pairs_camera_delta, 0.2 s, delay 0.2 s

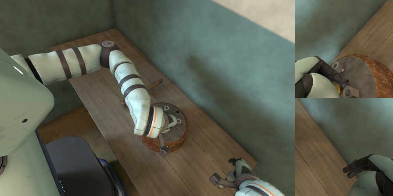R 259 245 472, -10 57 82, 67 -57 48, 81, tips 13 -8 104, 18 86 105, 3 86 106. L 67 121 539, -11 57 81, -79 45 -42, 8, tips 13 -24 104, 13 -52 105, 6 -37 57. Base. Camera 632, 10 -57 -82

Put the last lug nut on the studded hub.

R: position x=+0 y=+0 z=+0 thumb thumb_x=+1 thumb_y=+0 thumb_z=+0 index index_x=+0 index_y=+0 index_z=+0 middle middle_x=+0 middle_y=-1 middle_z=+0 | L: position x=+0 y=+0 z=+1 rotation rx=+0.0 ry=-0.1 rz=+0.0 grip=+7 thumb thumb_x=+0 thumb_y=+5 thumb_z=+0 index index_x=+0 index_y=-6 index_z=+0 middle middle_x=+0 middle_y=+0 middle_z=+1 | base forward=+0 left=+0 turn_left=+0.0
